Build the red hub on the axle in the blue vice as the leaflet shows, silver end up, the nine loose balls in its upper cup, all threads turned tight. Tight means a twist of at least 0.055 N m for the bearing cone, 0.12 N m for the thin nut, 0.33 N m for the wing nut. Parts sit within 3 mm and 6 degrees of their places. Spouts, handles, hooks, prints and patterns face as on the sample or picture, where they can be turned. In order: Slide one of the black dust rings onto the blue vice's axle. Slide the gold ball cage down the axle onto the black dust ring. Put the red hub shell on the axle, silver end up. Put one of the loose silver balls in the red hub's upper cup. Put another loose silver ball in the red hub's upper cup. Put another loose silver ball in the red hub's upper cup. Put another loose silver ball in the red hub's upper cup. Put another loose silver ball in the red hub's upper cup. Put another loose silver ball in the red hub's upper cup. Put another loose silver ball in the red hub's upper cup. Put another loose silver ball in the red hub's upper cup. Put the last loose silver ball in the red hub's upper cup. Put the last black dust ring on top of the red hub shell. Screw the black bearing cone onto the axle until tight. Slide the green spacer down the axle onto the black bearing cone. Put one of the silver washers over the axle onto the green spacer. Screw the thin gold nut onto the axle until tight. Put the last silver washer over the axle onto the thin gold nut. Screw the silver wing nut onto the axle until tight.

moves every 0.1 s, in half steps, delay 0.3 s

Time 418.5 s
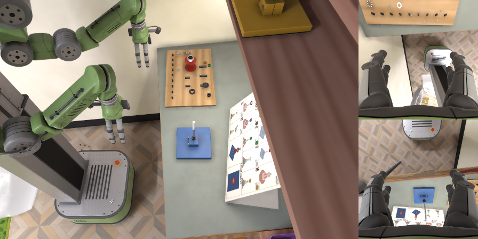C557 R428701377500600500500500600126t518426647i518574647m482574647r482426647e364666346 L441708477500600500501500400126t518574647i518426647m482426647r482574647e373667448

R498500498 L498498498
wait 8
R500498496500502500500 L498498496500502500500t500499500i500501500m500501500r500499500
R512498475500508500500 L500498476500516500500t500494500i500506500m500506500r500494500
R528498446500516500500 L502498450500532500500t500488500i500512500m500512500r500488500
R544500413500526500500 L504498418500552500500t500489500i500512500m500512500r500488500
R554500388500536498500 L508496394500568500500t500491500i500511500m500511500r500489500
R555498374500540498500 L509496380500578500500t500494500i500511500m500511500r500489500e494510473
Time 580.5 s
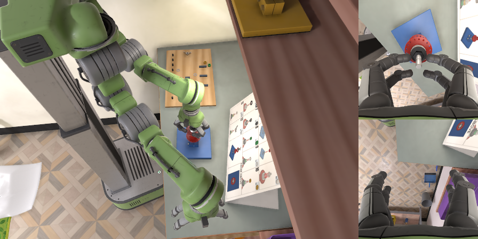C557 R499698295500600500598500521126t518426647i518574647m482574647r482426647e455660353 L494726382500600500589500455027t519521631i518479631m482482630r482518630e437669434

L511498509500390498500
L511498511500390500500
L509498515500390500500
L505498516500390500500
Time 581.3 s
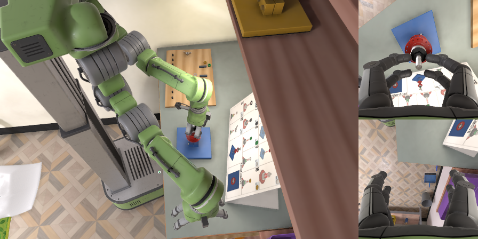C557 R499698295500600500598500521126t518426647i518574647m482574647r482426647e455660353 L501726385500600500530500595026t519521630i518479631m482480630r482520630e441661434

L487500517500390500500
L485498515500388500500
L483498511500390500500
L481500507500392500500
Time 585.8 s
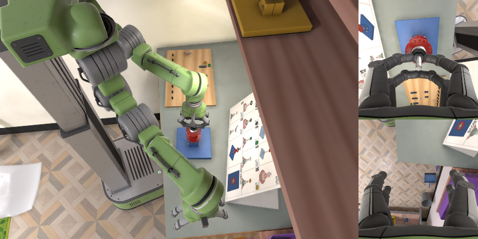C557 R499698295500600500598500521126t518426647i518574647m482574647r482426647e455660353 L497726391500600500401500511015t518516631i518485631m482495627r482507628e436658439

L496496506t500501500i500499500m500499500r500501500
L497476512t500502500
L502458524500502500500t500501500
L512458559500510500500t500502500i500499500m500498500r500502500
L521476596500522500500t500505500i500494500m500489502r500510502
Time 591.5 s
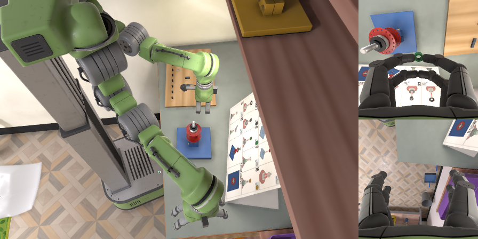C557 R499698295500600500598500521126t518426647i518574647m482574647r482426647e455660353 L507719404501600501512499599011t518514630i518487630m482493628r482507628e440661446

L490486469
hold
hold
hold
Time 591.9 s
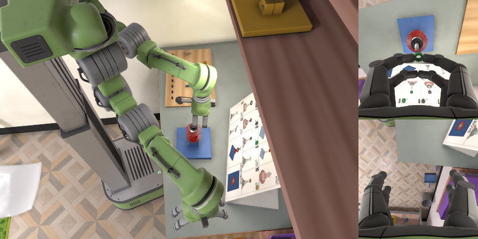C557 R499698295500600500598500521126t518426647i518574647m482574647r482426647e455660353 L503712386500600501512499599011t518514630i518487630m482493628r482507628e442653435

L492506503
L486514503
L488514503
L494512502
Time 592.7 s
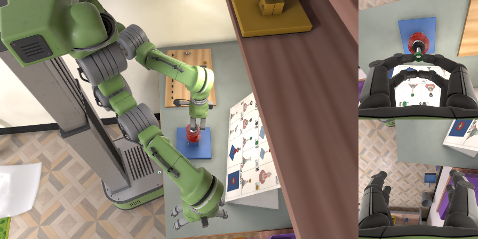C557 R499698295500600500598500521126t518426647i518574647m482574647r482426647e455660353 L501715386500600500512500599011t518514630i518487630m482493628r482507628e441655435

L498534502
L496526502i500505498
Lt500499499i500502499m500501500r500499500
L498504502t500501500i500499500m500499500r500501500
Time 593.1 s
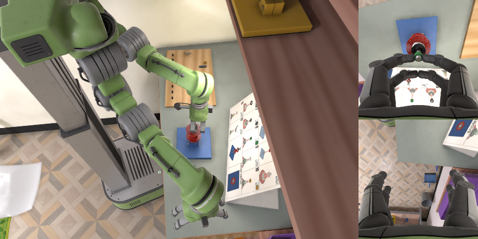C557 R499698295500600500598500521126t518426647i518574647m482574647r482426647e455660353 L501722386500600500512500599011t518514630i518487630m482493628r482507628e441657435

Lt500502500i500499500m500498500r500502500
Lt500502500i500498500m500497500r500503500
L496498502t500503500i500498500m500497500r500503500
Lt500505500i500494500m500492501r500508501
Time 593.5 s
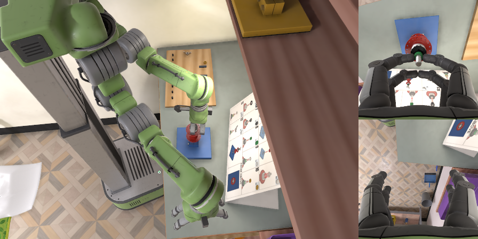C557 R499698295500600500598500521126t518426647i518574647m482574647r482426647e455660353 L501724386500600500512500599013t518515630i518486630m482493628r482507628e441659435

Lt500504500i500495500m500491502r500509502
Lt500502500i500497500m500492502r500508502
hold
Lr500503501
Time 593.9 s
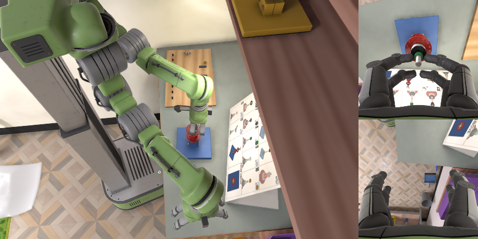C557 R499698295500600500598500521126t518426647i518574647m482574647r482426647e455660353 L501724386500600500512500599021t518519631i518482630m482487628r482512628e441659435

hold
Lm500499501
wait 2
L498474502
L498450502
L495440508
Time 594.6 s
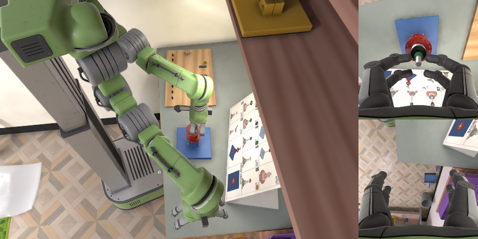C557 R499698295500600500598500521126t518426647i518574647m482574647r482426647e455660353 L501724386500600500512500599024t518520631i518480631m482481630r482519630e441659435

L492450522
L488482555
L483516589
L478538613
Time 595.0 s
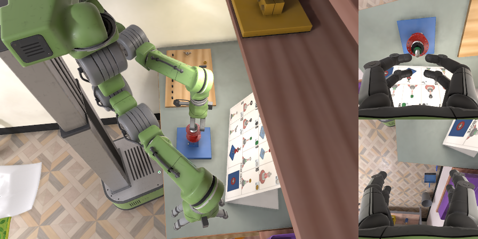C557 R499698295500600500598500521126t518426647i518574647m482574647r482426647e455660353 L501715387501600500512500599024t518520631i518480631m482481631r482519630e440655435

L477544623
L475550624
L475552624
L477552623
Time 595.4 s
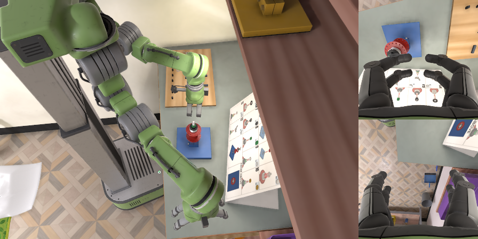C557 R499698295500600500598500521126t518426647i518574647m482574647r482426647e455660353 L498719406501600500512500599024t518520631i518480631m482481631r482519630e434660446

L477552623
L477552623
L477550623
L477550625
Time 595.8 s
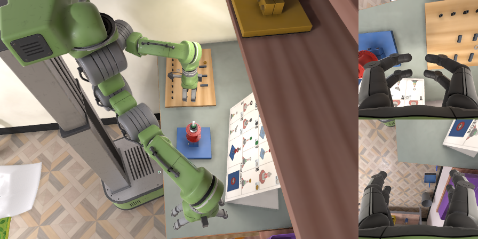C557 R499698295500600500598500521126t518426647i518574647m482574647r482426647e455660353 L493729433501600499512501599024t518520631i518480631m482481631r482519630e422669460

L477550625
L477550625
L477548625
L477546623
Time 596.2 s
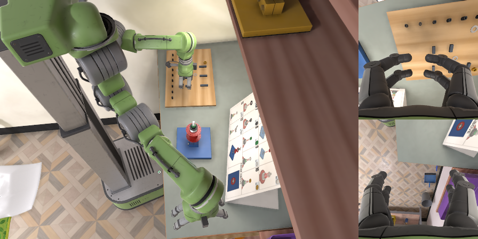C557 R499698295500600500598500521126t518426647i518574647m482574647r482426647e455660353 L488740459500600499512501599024t518520631i518480631m482481631r482519630e413675470

L479544617
L483534593
L487524565
L494512534
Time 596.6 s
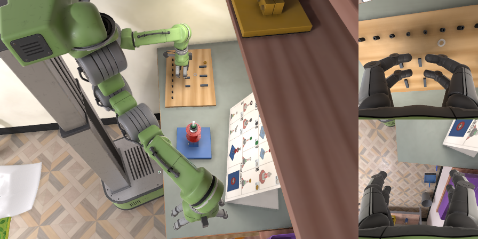C557 R499698295500600500598500521126t518426647i518574647m482574647r482426647e455660353 L484751485500600499512501599024t518520631i518480631m482481631r482519630e408680474

hold
hold
hold
hold
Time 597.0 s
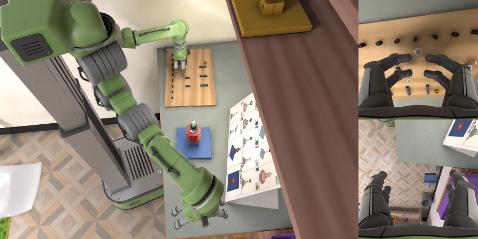C557 R499698295500600500598500521126t518426647i518574647m482574647r482426647e455660352 L482755497500600500512500599024t518520631i518480631m482481631r482519630e408683477

L498516502
L498530502
L498532500
L498522500
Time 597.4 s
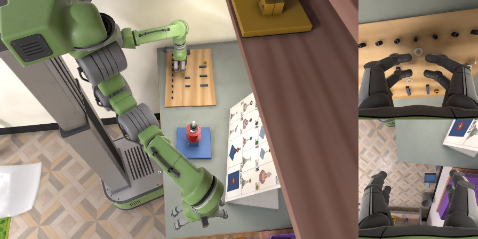C557 R499698295500600500598500521126t518426647i518574647m482574647r482426647e455660352 L482755497500600500512500599024t518520631i518480631m482481631r482519630e408683477

hold
L498502502
hold
Lt500497500i500502500m500503500r500498500
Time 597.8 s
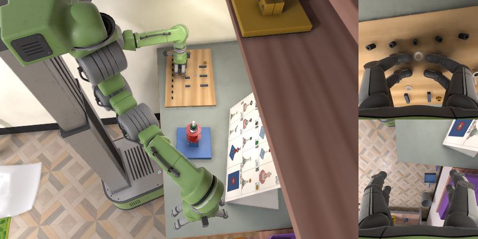C557 R499698295500600500598500521126t518426647i518574647m482574647r482426647e455660353 L482761497500600500512500599024t518520630i518480630m482481630r482519630e408685477

Lt500495500i500505500m500505500r500496500
hold
Lt500496500i500505500m500505500r500496500
Li500504500r500496500
Lt500498500
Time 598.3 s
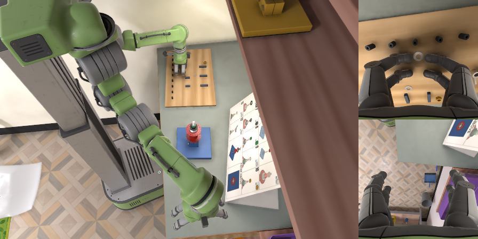C557 R499698295500600500598500521126t518426647i518574647m482574647r482426647e455660353 L482761497500600500512500599020t518517630i518482630m482483630r482518630e408685477

Lt500501499i500502499m500502499r500498499
Lt500499499i500505498m500504498r500497498
hold
Lt500497499i500505498m500504498r500496499
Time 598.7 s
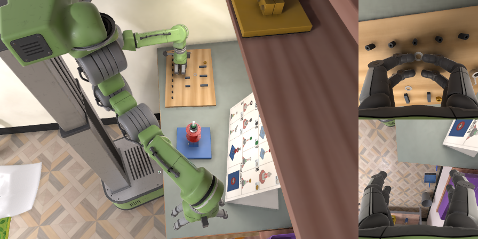C557 R499698295500600500598500521126t518426647i518574647m482574647r482426647e455660352 L482761497500600500512500599013t518514631i518486630m482487630r482514630e408685477

Lm500503499
Lt500496499i500506498
hold
L498500500
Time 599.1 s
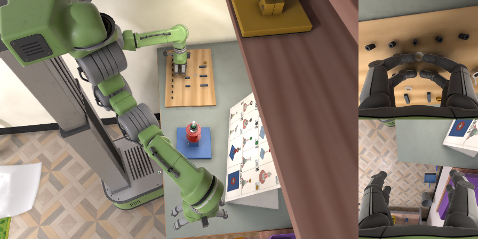C557 R499698295500600500598500521126t518426647i518574647m482574647r482426647e455660353 L482761497500600500512500599012t518515630i518487630m482491628r482511628e408685477

L498496500
L498490500
L498486502t500497498i500504498m500499501r500501500
L498488502m500498501r500502501
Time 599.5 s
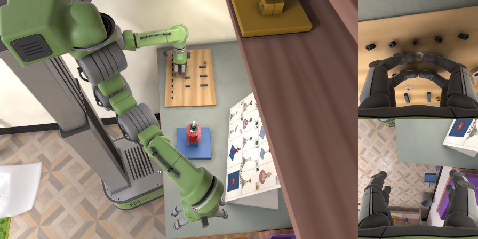C557 R499698295500600500598500521126t518426647i518574647m482574647r482426647e455660353 L482761497500600500512500599012t518515631i518486631m482493628r482509628e408685477

L498492502t500498498
hold
Lt500497498
Li500505498m500501500r500499500
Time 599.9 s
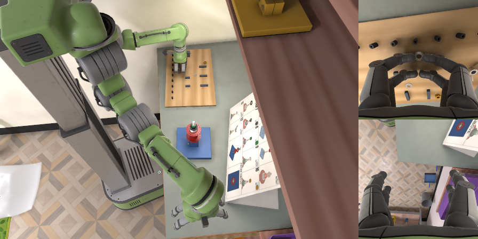C557 R499698295500600500598500521126t518426647i518574647m482574647r482426647e455660352 L482759497500600500512500599012t518515631i518487631m482492629r482510629e408684477

L498496498t500496498i500506497m500502499r500498499
L501480488t500495498i500507497m500503499r500497499
L504462472
L508444442m500501500
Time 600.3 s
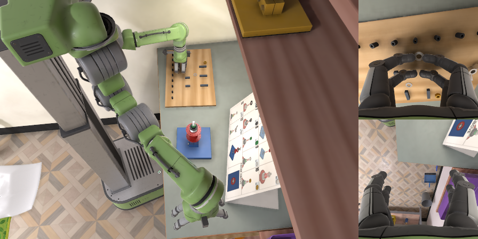C557 R499698295500600500598500521126t518426647i518574647m482574647r482426647e455660352 L482759497500600500512500599012t518515630i518487631m482491629r482510629e408684477

L514430415t500496498i500506497r500500501
L519426399t500497499i500505498m500499501r500501501
L520430389i500504498m500498501r500502501
L520436385498500502500t500498499
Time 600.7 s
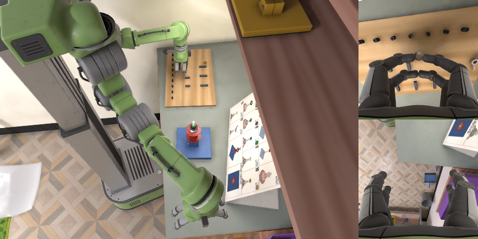C557 R499698295500600500598500521126t518426647i518574647m482574647r482426647e455660353 L484750488501600501512499599012t518514631i518486631m482493628r482508628e407681475

L521438383m500498501
L523442381i500503498m500498501r500502500
L523446377i500503499
L523448377r500501501
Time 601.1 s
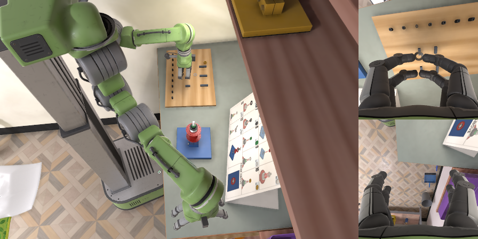C557 R499698295500600500598500521126t518426647i518574647m482574647r482426647e455660353 L489735464500600501512499599012t518514631i518487631m482492629r482510629e411675472

L521452377
L521456375
L523460375i500504498
L523464375r500500499
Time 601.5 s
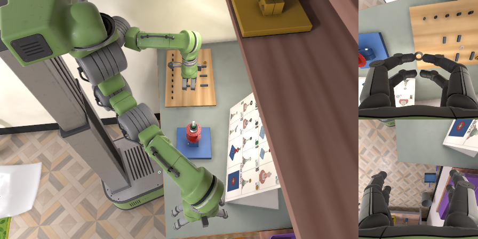C557 R499698295500600500598500521126t518426647i518574647m482574647r482426647e455660353 L494724438500600501512499599012t518514631i518486631m482490630r482511630e420668465

L523470373
L523476373
L523482379m500501500r500499500
L517488405t500497499
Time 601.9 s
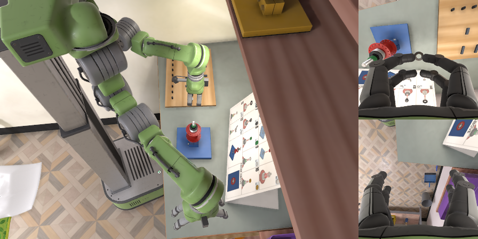C557 R499698295500600500598500521126t518426647i518574647m482574647r482426647e455660353 L499717415500600501512499599012t518514631i518487631m482490630r482511630e432660452

L511494435i500505497
L504498468
Lt500498499i500504498
hold
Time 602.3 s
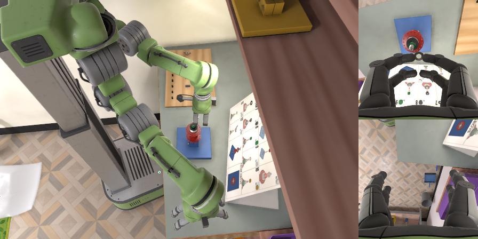C557 R499698295500600500598500521126t518426647i518574647m482574647r482426647e455660353 L504713388499600501512499599012t518514631i518487631m482491630r482510630e442652436

Lm500499500r500501500
Li500503498
Lt500498499i500503499
L498500500
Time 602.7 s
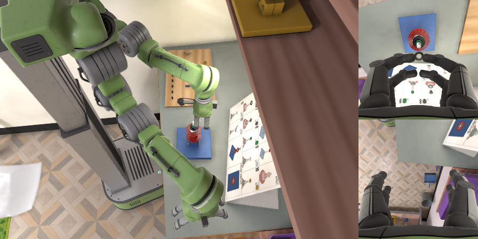C557 R499698295500600500598500521126t518426647i518574647m482574647r482426647e455660353 L505713386500600500512500599012t518515632i518487631m482491630r482510630e444650433

L498500500
hold
hold
L484502503
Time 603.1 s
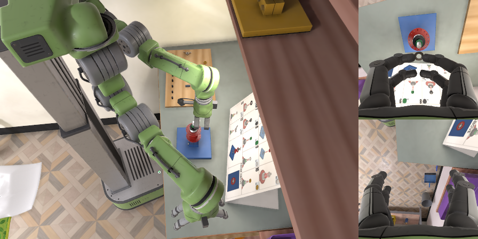C557 R499698295500600500598500521126t518426647i518574647m482574647r482426647e455660353 L505713385500600500512500599012t518515632i518487631m482490630r482511630e444650433

L474504504
L476508504
L486508503
L494510504
L498512502
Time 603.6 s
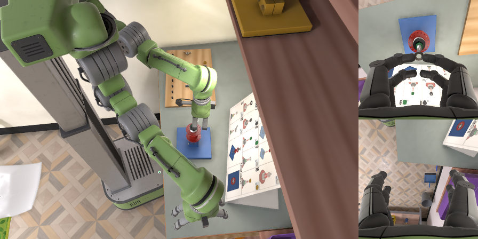C557 R499698295500600500598500521126t518426647i518574647m482574647r482426647e455660353 L503714386500600500512500599012t518515632i518487631m482490630r482511630e442652434

L498520502
L498524502
L496522502
L496516502t500499499i500502499
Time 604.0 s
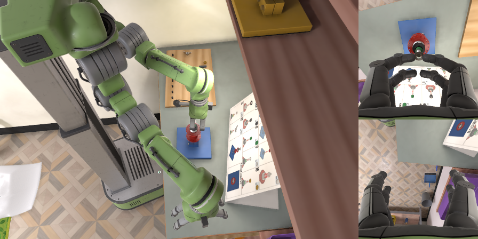C557 R499698295500600500598500521126t518426647i518574647m482574647r482426647e455660353 L501717386500600500512500599012t518515632i518487631m482490630r482511630e441653435

L498510502i500501500
L498504502t500501500i500499500
Lt500502500i500498500m500498500r500502500
Lt500503500i500497500m500497500r500503500
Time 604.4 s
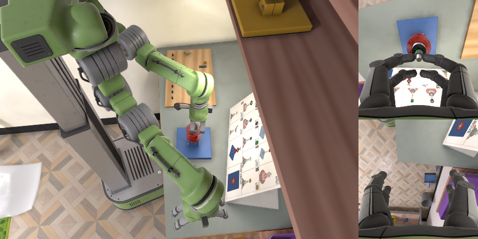C557 R499698295500600500598500521126t518426647i518574647m482574647r482426647e455660353 L501721386500600500512500599012t518515632i518487631m482490630r482511630e441655435

Lt500506500i500493500m500491501r500508501
Lm500490501r500508501
Lt500504499i500495499
Lt500501499r500504500
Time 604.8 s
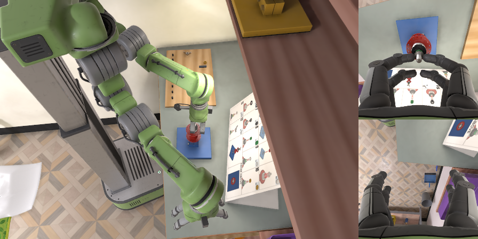C557 R499698295500600500598500521126t518426647i518574647m482574647r482426647e455660353 L501722386500600500512500599015t518516631i518485631m482489630r482512630e441656435

hold
hold
hold
hold
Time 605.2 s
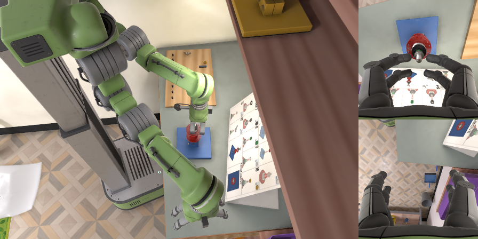C557 R499698295500600500598500521126t518426647i518574647m482574647r482426647e455660353 L501722386500600500512500599026t518521631i518479631m482479631r482520631e441656435

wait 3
L496496502
hold
Le498534500
hold
hold
L496474502t500498500i500502500m500502500r500498500
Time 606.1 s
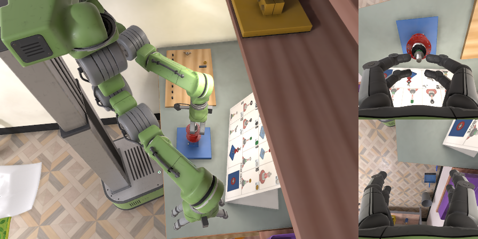C557 R499698295500600500598500521126t518426647i518574647m482574647r482426647e455660353 L501722386500600500512500599026t518521630i518479631m482479631r482521631e441656435

L496454504t500496500i500503499m500503499r500497499
L499452516500496500500t500498500i500502500m500502500r500498500
L501466536500490500500t500498499i500502499m500503499r500498499
L507490571500484500500t500501500i500500501m500500501r500500501
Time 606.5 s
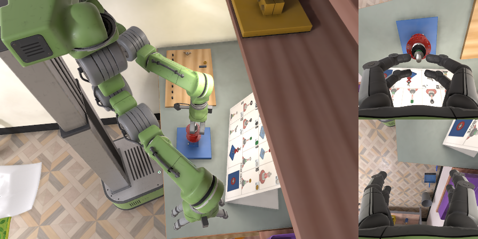C557 R499698295500600500598500521126t518426647i518574647m482574647r482426647e455660353 L501720386500600500512500599026t518521630i518479631m482479631r482521631e441656435

L511516603500478500500m500500501
L513530621500472500500t500501501m500499501
L513534625500468500500
L513536627502466500500m500500499
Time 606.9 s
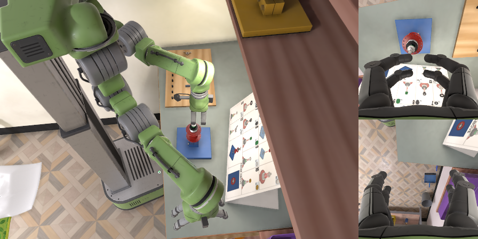C557 R499698295500600500598500521126t518426647i518574647m482574647r482426647e455660353 L502713391500600500507500600021t518518630i518481630m482482630r482519630e439654440

L513538625502464500500
L513540625502462500500
L513542625502462500500
L513542625500462500500
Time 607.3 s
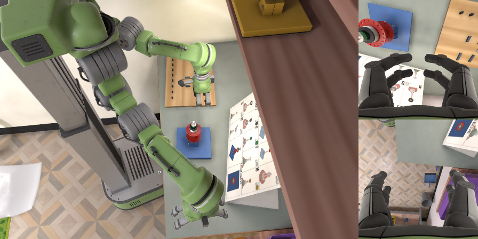C557 R499698295500600500598500521126t518426647i518574647m482574647r482426647e455660353 L505720420500600499483501598022t518519631i518481631m482481631r482519631e435660453

L513542625500460500500
L513542623502460500500
L515542623502462498500
L515544623502462498500
